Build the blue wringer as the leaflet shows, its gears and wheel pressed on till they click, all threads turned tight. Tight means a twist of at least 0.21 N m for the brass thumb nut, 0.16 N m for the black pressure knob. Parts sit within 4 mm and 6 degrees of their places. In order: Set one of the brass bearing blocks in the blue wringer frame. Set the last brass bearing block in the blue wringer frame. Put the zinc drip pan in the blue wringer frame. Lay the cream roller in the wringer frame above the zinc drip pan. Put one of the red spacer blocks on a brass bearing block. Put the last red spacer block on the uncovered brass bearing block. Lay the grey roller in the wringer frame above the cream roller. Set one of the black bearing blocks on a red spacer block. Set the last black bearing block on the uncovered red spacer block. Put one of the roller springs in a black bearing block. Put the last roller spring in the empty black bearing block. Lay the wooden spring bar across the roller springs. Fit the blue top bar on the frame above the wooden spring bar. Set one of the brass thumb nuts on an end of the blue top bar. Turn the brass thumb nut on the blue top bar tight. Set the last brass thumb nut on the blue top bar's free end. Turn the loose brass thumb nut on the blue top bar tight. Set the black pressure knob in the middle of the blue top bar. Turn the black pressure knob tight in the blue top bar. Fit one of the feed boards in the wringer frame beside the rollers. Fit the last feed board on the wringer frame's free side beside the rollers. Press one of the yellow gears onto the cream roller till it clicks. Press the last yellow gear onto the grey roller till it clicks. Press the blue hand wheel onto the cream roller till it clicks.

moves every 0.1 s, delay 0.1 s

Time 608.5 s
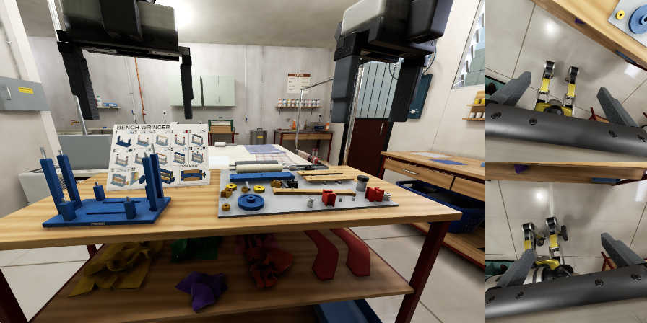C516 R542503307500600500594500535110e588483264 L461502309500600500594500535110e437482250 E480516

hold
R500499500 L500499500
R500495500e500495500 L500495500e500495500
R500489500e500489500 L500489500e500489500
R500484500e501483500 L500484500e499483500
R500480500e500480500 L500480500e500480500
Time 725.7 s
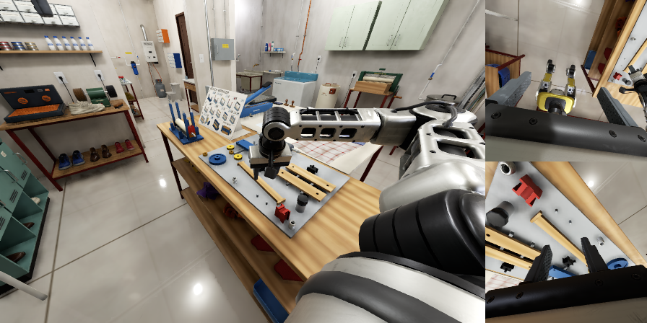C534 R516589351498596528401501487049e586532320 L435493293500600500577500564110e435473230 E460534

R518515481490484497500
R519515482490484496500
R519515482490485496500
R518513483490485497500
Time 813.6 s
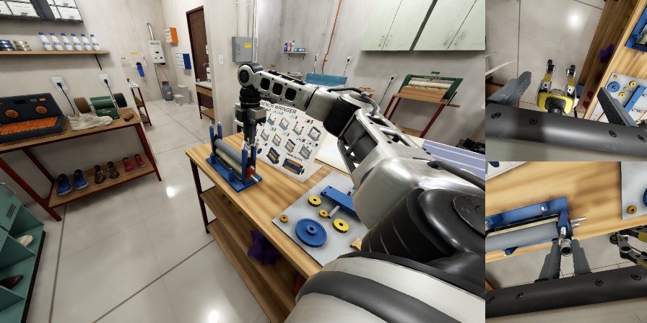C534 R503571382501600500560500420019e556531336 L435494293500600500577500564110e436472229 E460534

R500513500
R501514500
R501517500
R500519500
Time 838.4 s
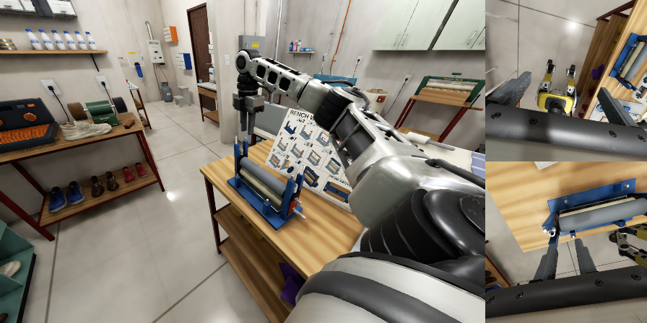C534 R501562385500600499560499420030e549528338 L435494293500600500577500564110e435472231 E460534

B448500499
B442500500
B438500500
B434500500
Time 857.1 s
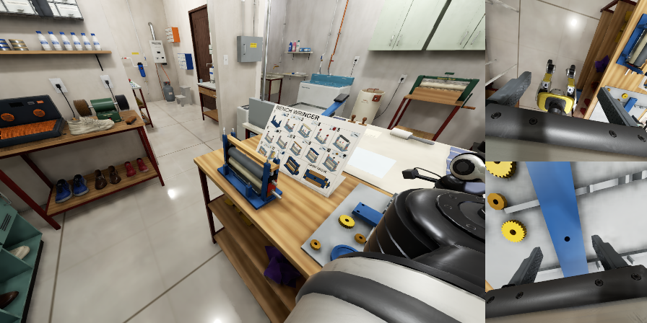C534 R621606316500600500577500563082e610532247 L436493293500600500577500564110e436473230 E460534

hold
R500500500
R500504500
R500510501500500501500e501499504
R499515501e502497509
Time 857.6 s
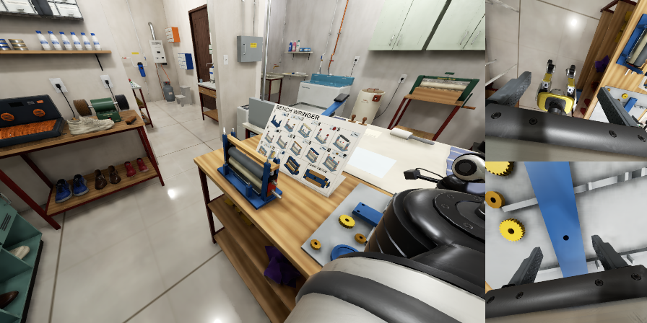C534 R622606315501600500577500563082e610532247 L436493293500600500577500564110e436473230 E460534

R500518501e502492510 Le500498499
R500517500e501491509
R500513500e501494509
R500510500e501496508
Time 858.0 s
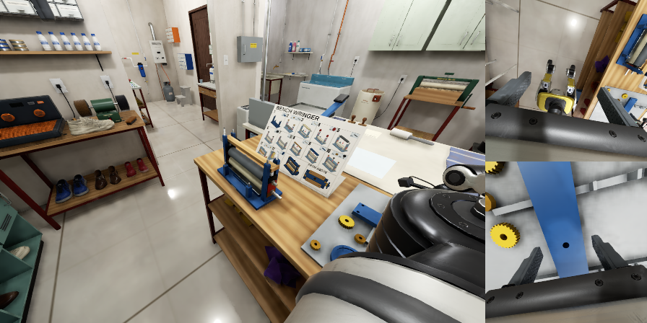C534 R621614316500600500577500563082e611529250 L435494293500600500577500564110e436472229 E460534

R500509500e501497508
R500507500e501499506
Re500499503 Le500500500
hold
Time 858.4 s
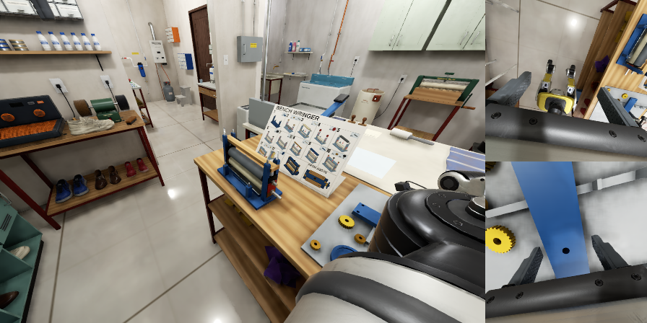C534 R621618316500600500577500563082e611529253 L435494293500600500577500564110e436472229 E460534

hold
hold
hold
R500500500500500500460
R500500500500500500460
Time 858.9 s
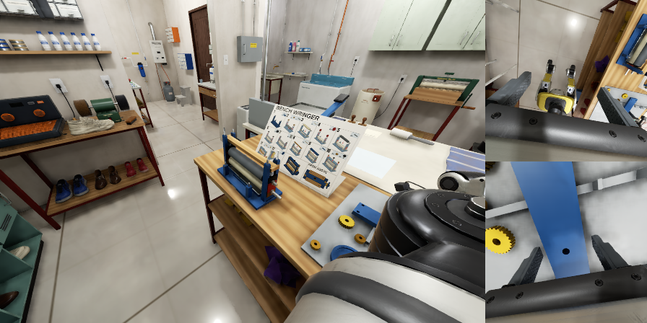C534 R621618316500600500577500563082e611528253 L435494293500600500577500564110e436472229 E460534

R500500500500500500460
R500500500500500500460
R500499500500500500490
R500492500500500500490e499490501
R500482500500500500490e498481503
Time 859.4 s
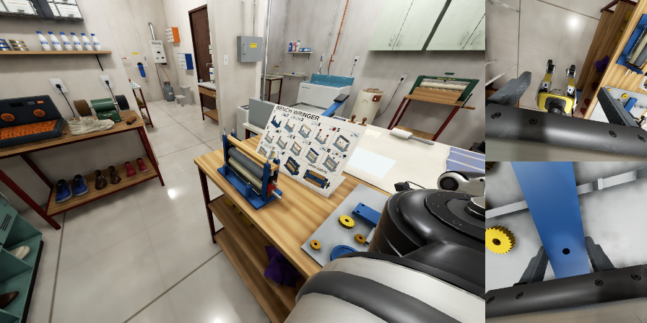C534 R621618316500600500577500563059e611528253 L436494293500600500577500564110e436472229 E460534

R500467500
R498455501
R487453508
R474459516
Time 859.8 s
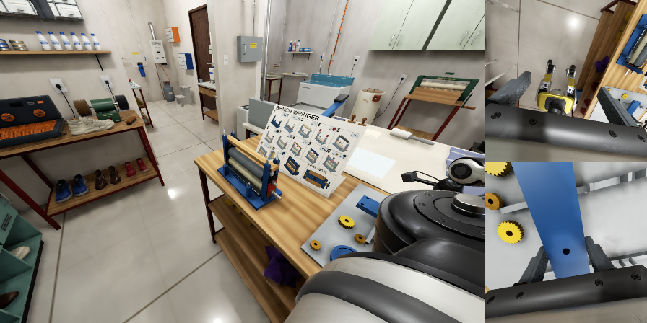C534 R621606316500600500577500563059e610520252 L435494293500600500577500564110e436472229 E460534

R462469522
R456476526
R454479527500501500500
R454479527
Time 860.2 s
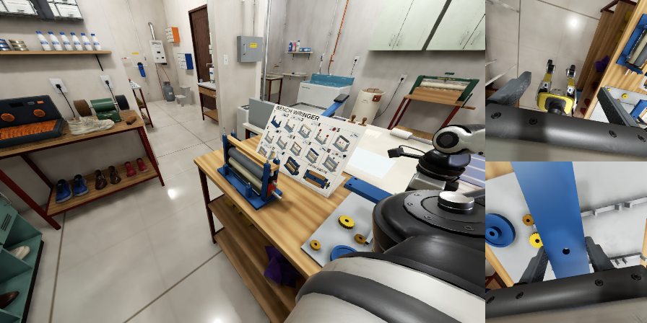C534 R607592324500600500578500563059e608513256 L435494293500600500577500564110e436472229 E460534

R454479527
R454479527e499503532
R454479527
R454478528
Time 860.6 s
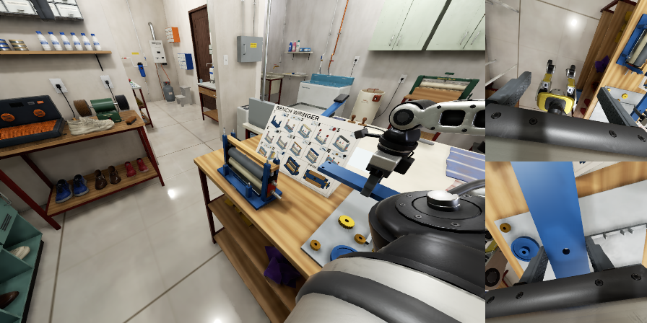C534 R587583336500600499578500562059e608511269 L436494293500600500577500564110e436472229 E460534

R454478528501501501500
R454479527
R454479527
R454479527500500500500
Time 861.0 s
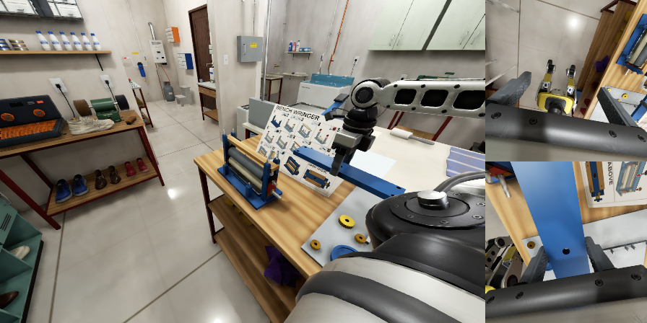C534 R568575347500600500579500561059e605514286 L436494293500600500577500564110e436472229 E460534

R453479528
R454480527
R462485522
R471489517
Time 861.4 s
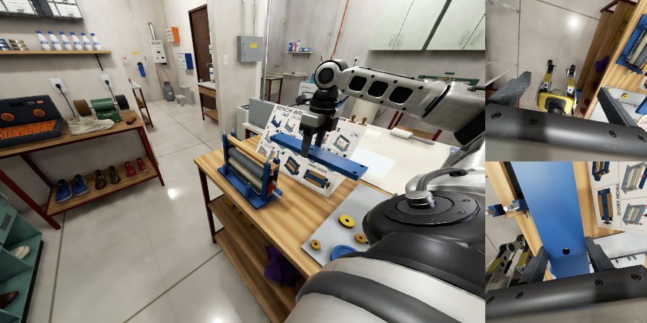C534 R548567359500600499579500561059e597527308 L436494293500600500577500564110e436472229 E460534

R476491514501501501500e474524527
R475493514e475510522 Le499498498
R468493518e470501523 Le499500499
R461493523e463497527
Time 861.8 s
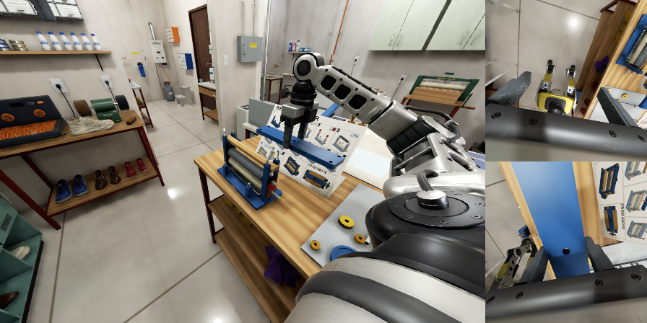C534 R537564366499600499580501560059e585539321 L435494293500600500577500564110e436472229 E460534

R455494526e456496527
R452496527501500500500e453492524 Le500501500
R452498527e453486519 Le500500499
R454497527e453482515
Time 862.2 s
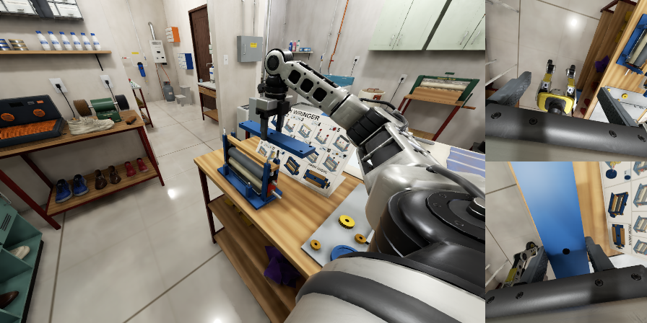C534 R519562376500600499580500560059e567536332 L436494293500600500577500564110e436472229 E460534

R463497522501501501500e459487511
R474498515e471491506
R486499508e484495503
hold
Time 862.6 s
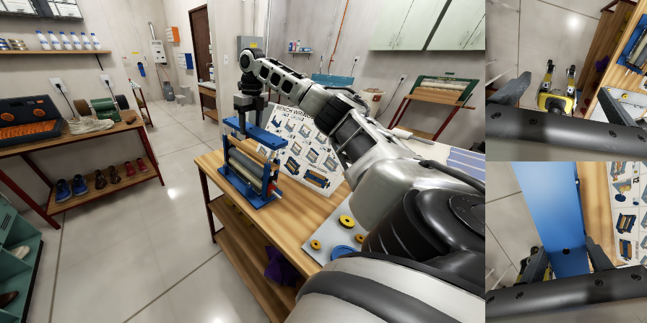C534 R503562386500600499581500559059e550531337 L435494293500600500577500564110e436472229 E460534

R499498500
hold
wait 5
R500502499
R500506499
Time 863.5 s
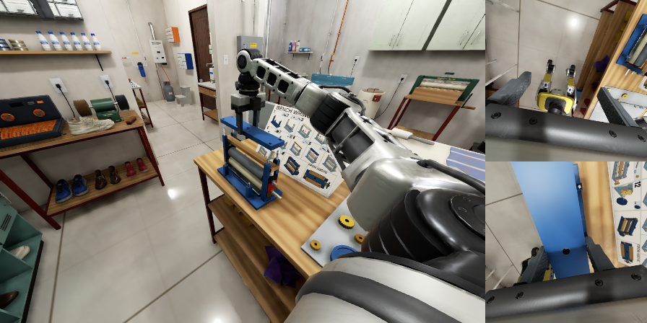C534 R502562387500600500580500559059e549531337 L435494293500600500577500564110e436472229 E460534

R500509499
R499508499
R500504499500501499500
hold
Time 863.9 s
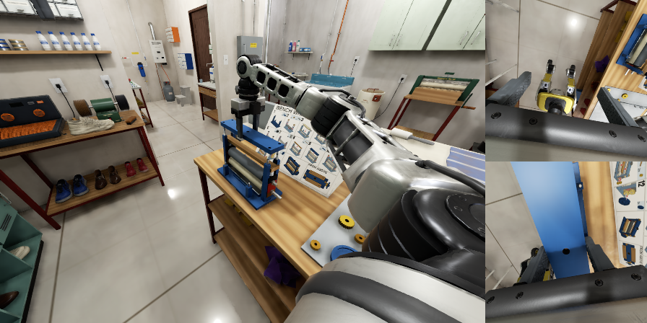C534 R501566386500600500580500560059e550532337 L435494293500600500577500564110e436472229 E460534

R500498499501500500500
hold
R500498500
hold
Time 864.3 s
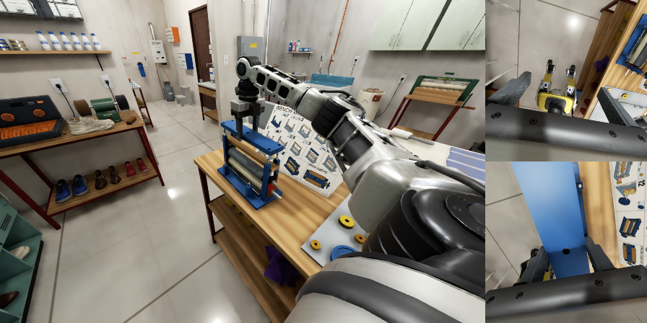C534 R502566386500600501581500559059e550533337 L435494293500600500577500564110e436472229 E460534

R500500500
R500502500
R500504500
R500504500
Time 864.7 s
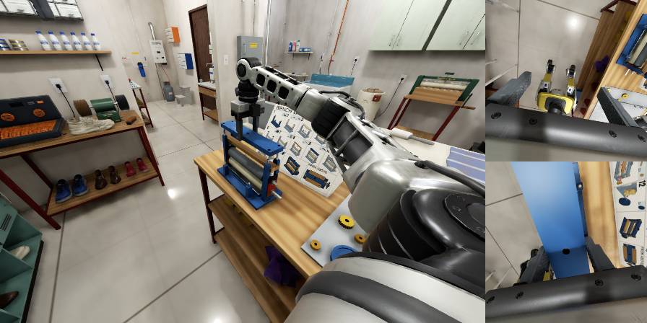C534 R501567386500600501581500559059e550533337 L435494293500600500577500564110e436472229 E460534

R500504500
R500504500
R500504499
R500504499
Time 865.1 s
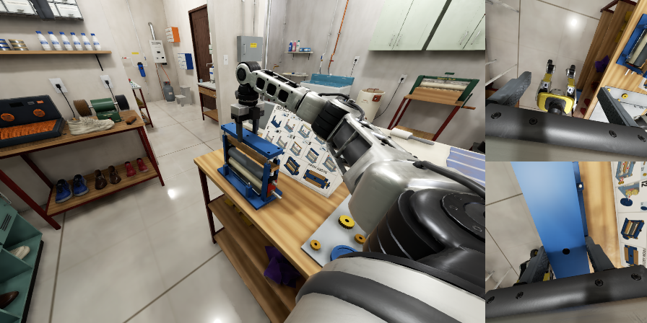C534 R501570387500600501581500559059e550534337 L435494293500600500577500564110e436472229 E460534

R500503500
R500504500
R500504499
R500504499
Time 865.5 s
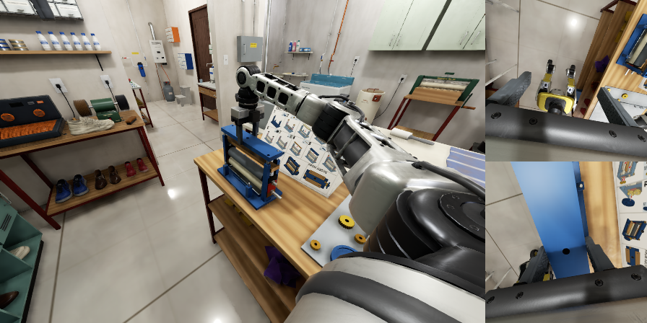C534 R501572387500600501581500559059e551535337 L435494293500600500577500564110e436472229 E460534

R500503500
R500504500
R500504500
R500504499
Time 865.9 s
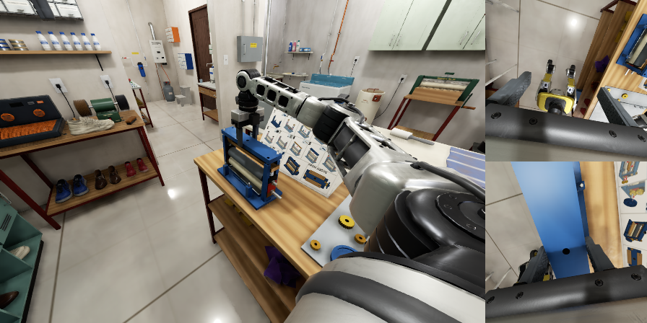C534 R502575387500600501581500559059e551536337 L435494293500600500577500564110e436472229 E460534

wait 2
R500498500
hold
R500500500500500500517
hold
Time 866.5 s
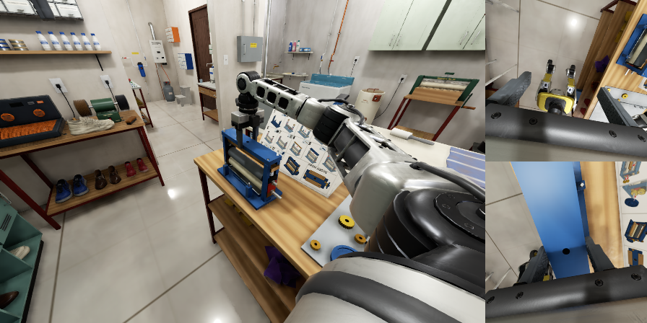C534 R502576387500600501581500559059e552537337 L435494293500600500577500564110e436472229 E460534

hold
hold
R500499500
R500493500
R500486500
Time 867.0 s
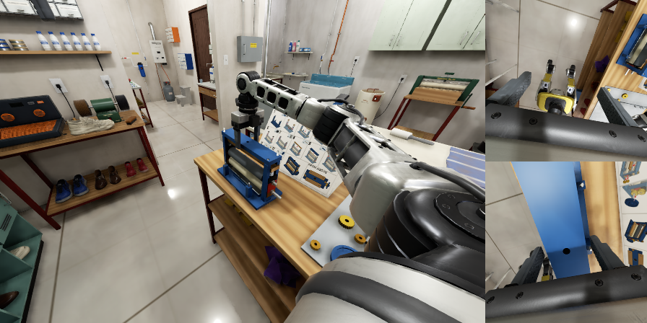C534 R501576387500600501581500559076e551537337 L436494293500600500577500564110e436472229 E460534

R500478499
R500473500500501501500
R501475500
R501483500
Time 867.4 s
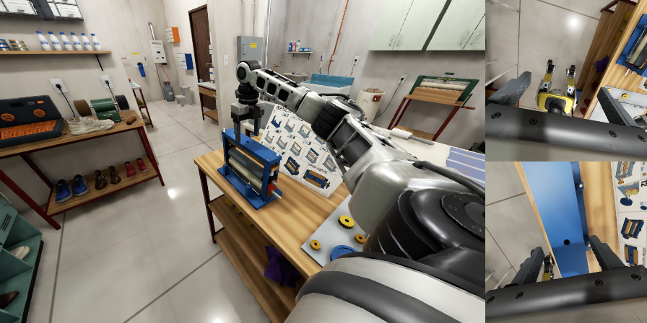C534 R501567387499600501581500559076e550534337 L435494293500600500577500564110e436472229 E460534

R500492500
R500497500
hold
hold
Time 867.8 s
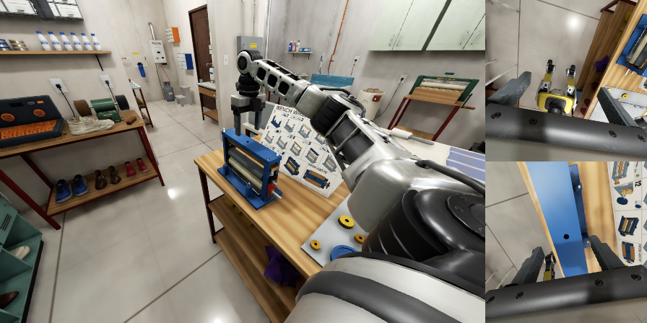C534 R502562386499600501581500558076e549532337 L435494293500600500577500564110e436472229 E460534

B496500500
B485500500
B469500500
R502498498500500500500 B455500500
B446500500
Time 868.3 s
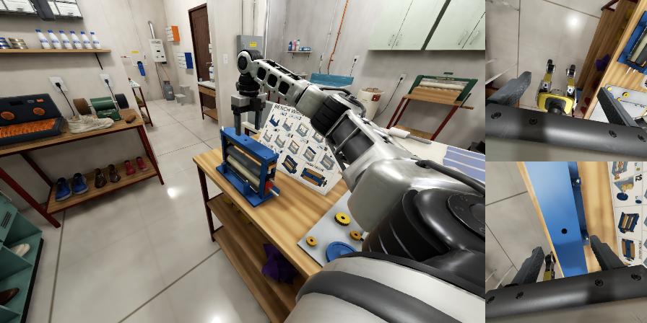C534 R502563386500600500581500558076e550532336 L435494293500600500577500564110e437472228 E460534

B443500500
B447500500
B456500500
B469500500
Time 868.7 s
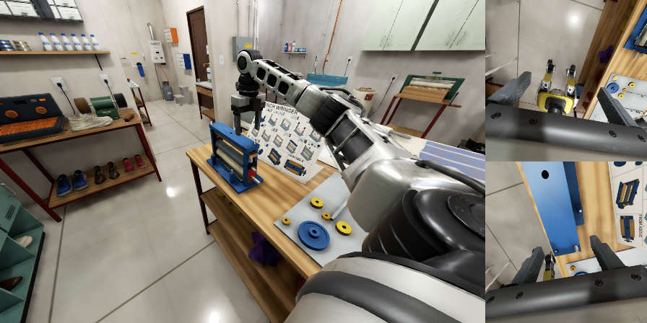C534 R502562387499600500581500558076e549532337 L436494293500600500577500564110e436472229 E460534

B485500500
hold
R498502502
hold
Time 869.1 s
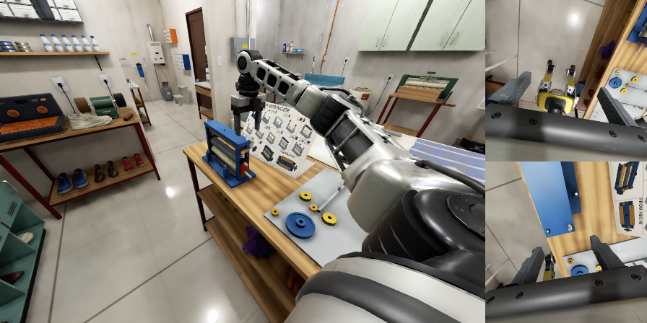C534 R502562387499600501581500558076e549532337 L435494293500600500577500564110e436472229 E460534

hold
hold
hold
hold
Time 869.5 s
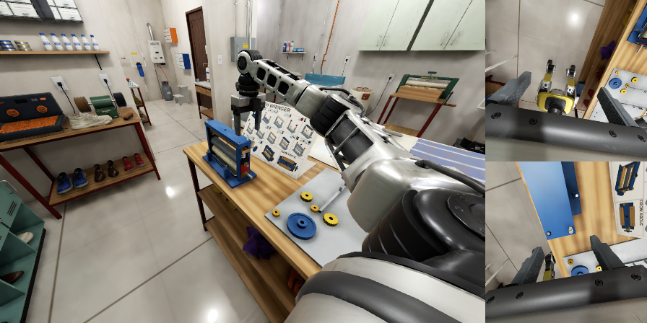C534 R502562387499600500581500558076e549532337 L435494293500600500577500564110e436472229 E460534

hold
R503505494500499500472
R506511488
R511519481500498500500
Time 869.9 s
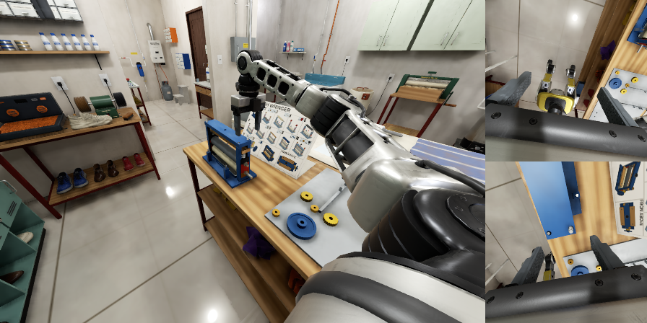C534 R502563386500600500581500559065e550532337 L436494293500600500577500564110e436472229 E460534

R514526475500497500500
R517530470500496500500
R518532467499495500500
R518533466499495500500
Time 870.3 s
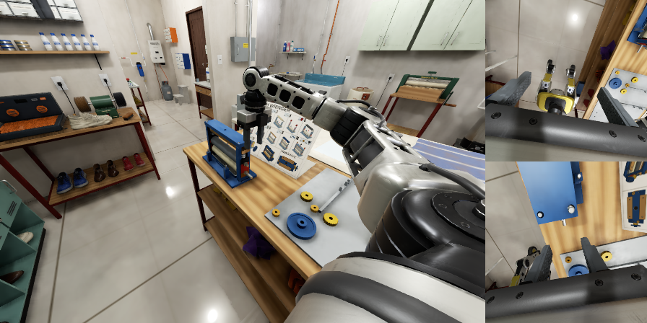C534 R507573376500600501578500562048e563538333 L436494293500600500577500564110e436472229 E460534

R518533466499496500500
R518533466500496500500
R518533466500495500500
R518533466499495500500
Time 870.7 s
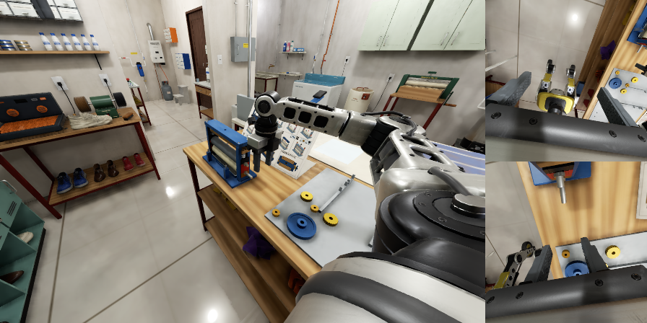C534 R515588361500600501574500567048e578540326 L435494293500600500577500564110e436472229 E460534

R518532467499496500500
R517530469500496500500
R515527473500496500500
R511521479
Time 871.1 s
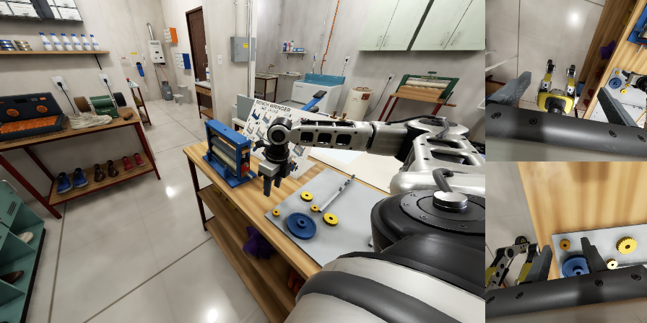C534 R523601347500600501569500572048e589538318 L435494293500600500577500564110e436472229 E460534

R508514487499499500500
R504506494
R501502498500499500500
hold
